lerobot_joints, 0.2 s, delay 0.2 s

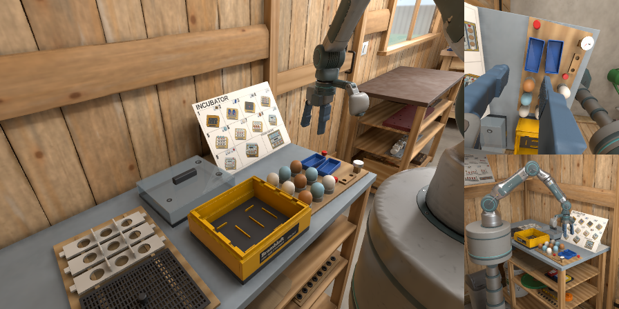R joints 15 47 97 0 36 -118, 589 -148 1016, -1 0 -100, -97 -23 1, 57. Torso joints 375. Base. Camera -115 449 1420, 82 -30 -49, -37 -93 -5
{"j1.pos": 14.8, "j2.pos": 47.3, "j3.pos": 97.0, "j4.pos": 0.1, "j5.pos": 35.9, "j6.pos": -118.1, "grip.pos": 63, "t1.pos": 375.3, "forward.pos": 0.0, "left.pos": 0.0, "turn_left.pos": 0.0}

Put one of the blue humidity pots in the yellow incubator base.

{"j1.pos": 15.3, "j2.pos": 55.6, "j3.pos": 94.4, "j4.pos": 0.3, "j5.pos": 29.9, "j6.pos": -122.0, "grip.pos": 63, "t1.pos": 375.3, "forward.pos": 0.0, "left.pos": 0.2, "turn_left.pos": 0.0}
